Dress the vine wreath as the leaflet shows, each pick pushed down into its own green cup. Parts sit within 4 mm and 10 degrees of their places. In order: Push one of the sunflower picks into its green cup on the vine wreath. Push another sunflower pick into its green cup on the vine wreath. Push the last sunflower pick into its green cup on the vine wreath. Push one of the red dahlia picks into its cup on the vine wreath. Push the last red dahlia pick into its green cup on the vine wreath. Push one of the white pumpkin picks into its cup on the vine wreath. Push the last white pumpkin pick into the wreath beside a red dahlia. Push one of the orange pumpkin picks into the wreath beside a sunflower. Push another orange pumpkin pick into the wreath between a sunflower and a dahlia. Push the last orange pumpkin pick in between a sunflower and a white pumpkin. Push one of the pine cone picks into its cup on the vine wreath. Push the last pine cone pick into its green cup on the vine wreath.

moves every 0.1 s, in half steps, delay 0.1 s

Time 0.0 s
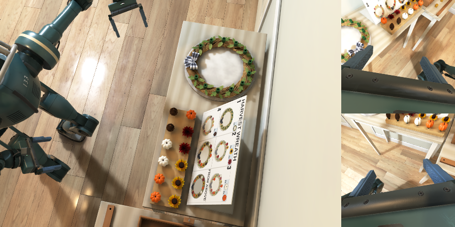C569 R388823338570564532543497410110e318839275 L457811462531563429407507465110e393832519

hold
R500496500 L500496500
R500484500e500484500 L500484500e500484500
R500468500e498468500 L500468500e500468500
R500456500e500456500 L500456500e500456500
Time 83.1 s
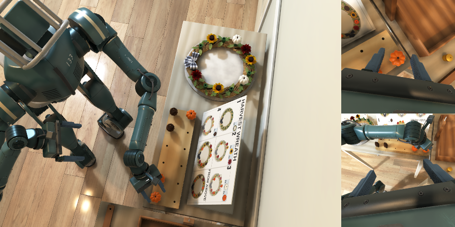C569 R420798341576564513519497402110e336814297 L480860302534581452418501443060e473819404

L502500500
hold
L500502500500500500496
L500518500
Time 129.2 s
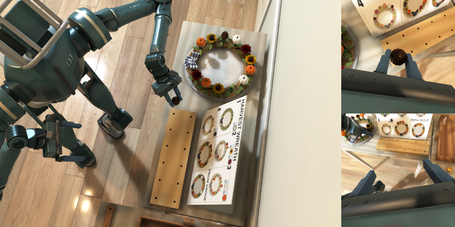C569 R420798341576564513519497402110e336814297 L503844397538582458425501434033e486806496

L589496551500468500500
L589506551500466500500
L585508549500466498500
L578510545500466498500
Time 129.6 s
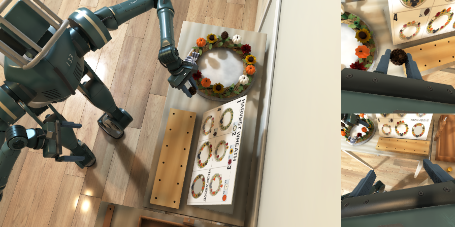C569 R420798341576564513519497402110e336814297 L521842408546583467442500419033e483803500

L570514543500468500500
L563518537500468500500e503502497
L561520537500468500500e506502491
L565528538500476498500
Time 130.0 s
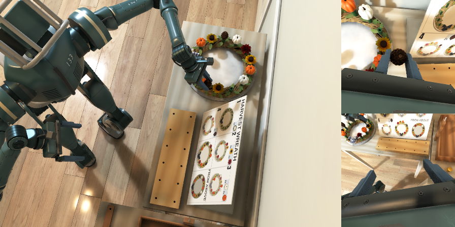C569 R420798341576564513519497402110e336813297 L537845417552583480464500407033e484803500

L571534539500484498500
L560534534500492500500
L542528524500496500500
L520514511
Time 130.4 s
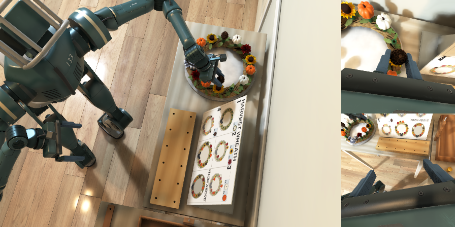C569 R420798341576564513519497402110e336814297 L551851425555583487477501403033e484804498

L505504503
hold
L500500500
L504500499
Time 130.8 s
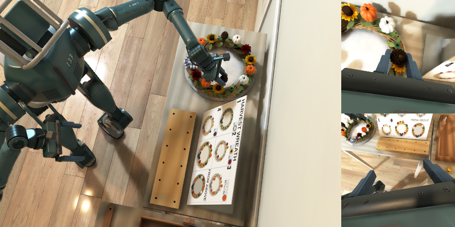C569 R420798341576564513519497402110e336814297 L554853426555582488477501403033e484805498

L520504494
L539510491
L547518491
L545524490
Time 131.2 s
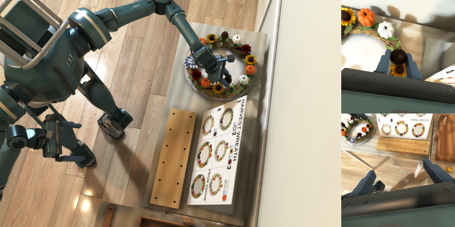C569 R420798341576564513519497402110e336814297 L559855425555583488477501403033e486807495

L528526494
L509526498500500500500
L500526500
L500526500
